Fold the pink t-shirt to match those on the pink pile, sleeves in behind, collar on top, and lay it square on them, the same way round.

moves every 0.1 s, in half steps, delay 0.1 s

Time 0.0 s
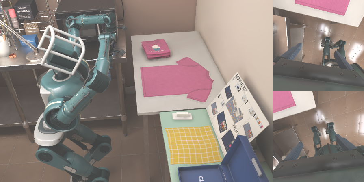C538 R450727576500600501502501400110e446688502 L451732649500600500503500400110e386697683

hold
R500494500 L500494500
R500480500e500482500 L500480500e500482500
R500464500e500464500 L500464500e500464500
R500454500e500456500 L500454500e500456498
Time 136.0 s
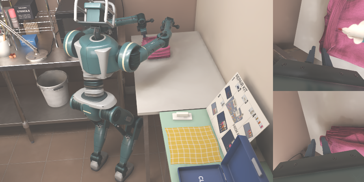C538 R544769785488573567512568428021e532732676 L502772779509588546515545412022e424728738

R498458502502500498500 L502458502e505470497
R500456502502502500500 L502456502502500500500
R500472500 L502472500
L500492500
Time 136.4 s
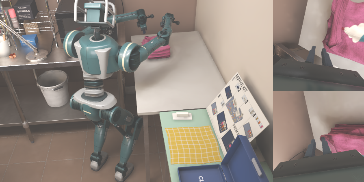C538 R544760786489572568511569429021e532728675 L502763779508587548514547413022e424723738

hold
hold
L500500500
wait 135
R498514500 L498498498500500498497
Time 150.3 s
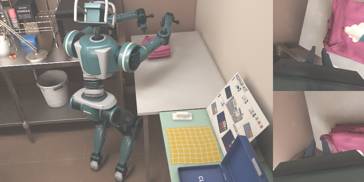C538 R544760785489572568511569429021e532727675 L502763779508587548514547413022e424722738

R496528497498498500500 L498496498
R495530495496498501500 L499496496498502498500
R495524497496498501500 L497494493499502496497
R493520496496498501500 L498494491
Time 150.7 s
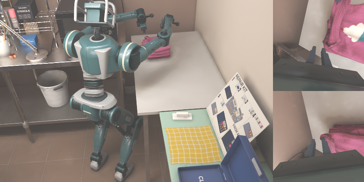C538 R543765785488573567512568428021e533729675 L502762779510587548514547413019e423722738

R491518496 L500496490498502498500
R491512496498498502500 L500496488498502498500
R493506496496498501500 L500496488499502496495
R488500498496498501500 L501496486499502496500
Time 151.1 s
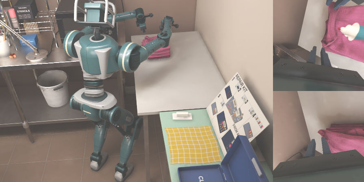C538 R541769784486575565512566426021e532731675 L502761776513587547514546412016e421722740

R484498499496498501500 L502498482497502495500
R482496498496498501500 L502498478497502495500
R482492498496498501500 L502496478497502493497
R486490497496498501500 L504496478495502493500
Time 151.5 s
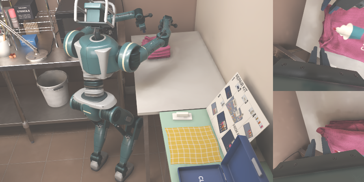C538 R538768784485577562513564424021e531730676 L502760772517587546515544411011e419723741

R491488496493498503500 L505498476495504495500
R495486497 L504500478497504495500
R498484498498500500497 L505502483497502495500
R501480496 L505502483495500495500
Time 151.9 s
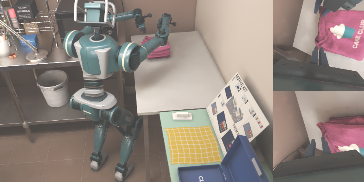C538 R536766783483579559513561422021e530728677 L503760767522588543515540410006e417723742

R501476494498500500495 L507502483495502495494
R502472492496500499500 L507504485497502495500
R504468493 L507506485497502495500
R505464493498500500500e500474500 L509506485497502495500
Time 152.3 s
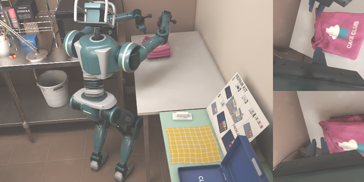C538 R536761782483580558513560421016e530725677 L505760764526588540515537408000e417725742

R505466493e500474498 L509506485497502495500
R503480495498500500500
R500494498498500500497
hold
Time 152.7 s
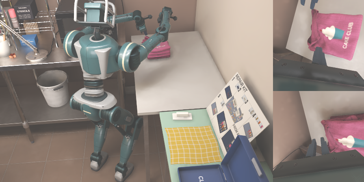C538 R537754780484581557513559420016e530721676 L506762761529588538515535407000e416726742

L500500500
hold
hold
R503502495 L504504499498500500500
R505504487500500500497 L508506500
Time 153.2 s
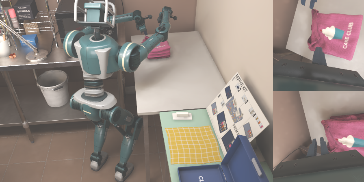C538 R537754780484581556514558420013e530721677 L506761761529588538515535407000e416726742

R508504481 L513510498496500499500
R510506480 L515512499
R511508478 L518514500496500499500
R509512473500500500490 L521518498494500499500
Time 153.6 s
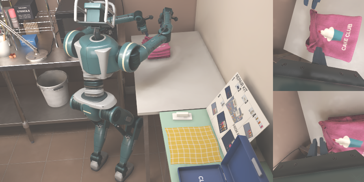C538 R538755777484581556514558420010e535722672 L509764761529589536515532407000e419727741

R511516474 L521524498494500499500
R511520478 L519526498494500499500
R507524483 L513530498494500499500
R506526491 L509532498496500499500
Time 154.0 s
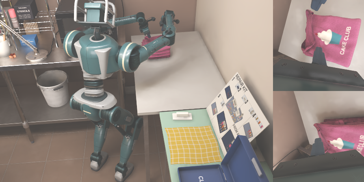C538 R540758771484581556514558420000e541724666 L513769761530590532516528405000e423730739

R505530495 L504532501498500500500
R503534496 L502532502
R503534496 L501530504
R502532498 L500526502
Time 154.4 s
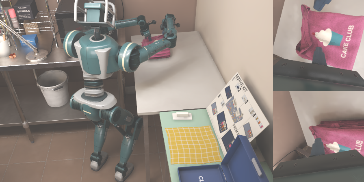C538 R542765770484581556514558420000e543727664 L514776761530591530516526405000e423734738

R502528498 L500522502e496502501
R500522500 L500518502e496500501
R500520498 L500514502e498506500
R500516500 L500512500
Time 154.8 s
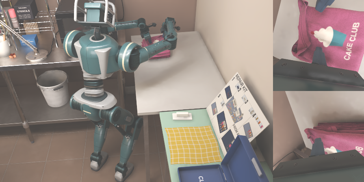C538 R542771770484581556513558420000e543730664 L514781761530591530515526405000e423735738

R500508500 L502508500
hold
hold
hold
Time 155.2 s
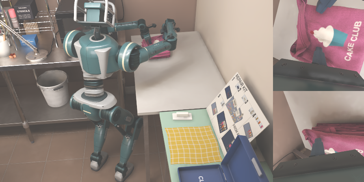C538 R542773770484581556514558420000e543731664 L514782761530591530515526405000e423736738

R498502508502500500500 L499502504
R497502514 L498502508500500500510
R497502518502500500500 L498502512500500500509
R497500518502502500500 L498502512500500500517
R497500516502502500500 L498500512
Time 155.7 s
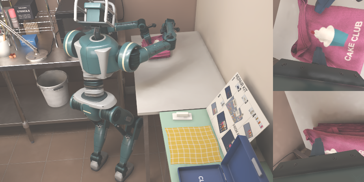C538 R541773772484580557513559421000e541732666 L514782762530591530515526405000e423736738

R497500516504500499500 L498498510500500500526
R497502518 L498498510
R498500518502500500500 L500500508500500500523
R497500516502502500500 L500500508
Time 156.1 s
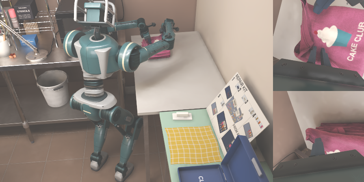C538 R541773776484579559513561422000e539732669 L514781765530591530516526405020e423736738

R497502516 L501500506500500500514
R498502518504500499500 L501500506
R497500518 L499502506500500500509
R497500516504500501500 L498500508
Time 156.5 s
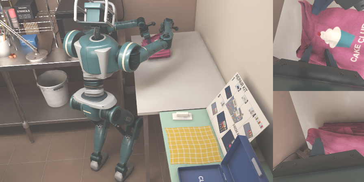C538 R540773779485578561513563423000e536733672 L513781767530591530516526405043e423735738

R497500518506500501500 L500500508500500500509
R499502516506502501500 L500500508
R497502518506502501500 L501502506500500500509
R497504518504500499500 L498500508
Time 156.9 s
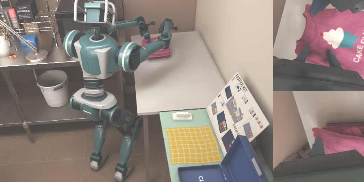C538 R539773783485575564512566425000e533734674 L513780769530590530516526405059e423735739

R497504516504500499500 L500500508500502500509
R497502516506500501500 L500500508
R499502516506502501500 L501502506500500500509
R497502518
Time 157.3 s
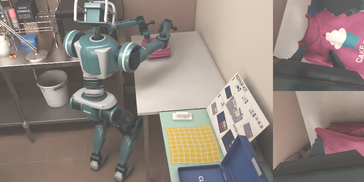C538 R539774787485573567512568428000e530735677 L513780771531590530516526405076e423735739

R497502518504500499500
hold
R502502502
hold
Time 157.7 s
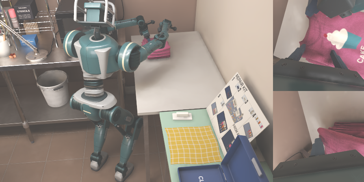C538 R538774790485571569512570430000e527735679 L513780772531590530516526405085e423735739

hold
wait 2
R500496500 L500498498
R500492500 L502492498
R502488498498500500500 L502488498
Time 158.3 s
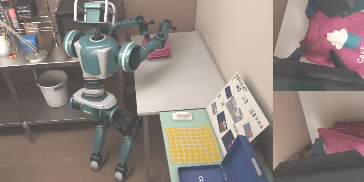C538 R538774790485571569512570430000e527735679 L513779771531590530516526405085e423735739

R502486498 L500484498
R501482496498500500500 L500480498
R501480494 L500478498
R504478491498500500500 L501474496
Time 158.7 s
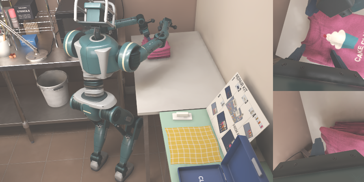C538 R538771789485572568512570429000e527733679 L513776771530590530516526405085e423733739

R506476489496500499500 L500470498500500500497
R507472485492500500500 L499470496498500502500
R509472477490500500500 L500470492496500501494
R512472470488498500500e517470485 L499468485496500501500e502492500
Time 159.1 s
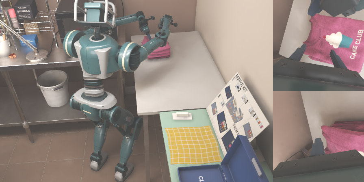C538 R539765787485574565512567427000e529730678 L513770770530591529516525405082e423730739

R518472463488498500500 L498466479496500501497
R519470455488500500500 L497468475496500501500
R522474449488500500500 L496470471496500501500
R522476449490498500500 L494474468496500501500e497474504
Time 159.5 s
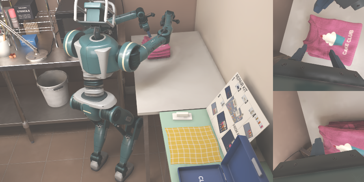C538 R543759778485580559513560421000e534724673 L512762766530592526516522404076e424727738

R522478451490498500500 L496476471496500501496
R521482453490498500500 L495480473
R519484457492498500500 L495484475496500501500
R516486462494500499500 L496486477
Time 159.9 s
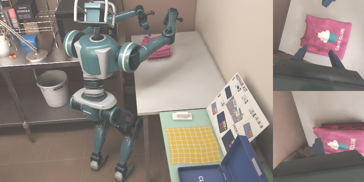C538 R548754768485584552514554417000e541721666 L511757760529593524516520403072e423723739

R514490468496500499500 L498488481
R511494474496500501500 L497492483498500502500
R510494480496500501500 L498494487498498502497
R505496487 L500496492
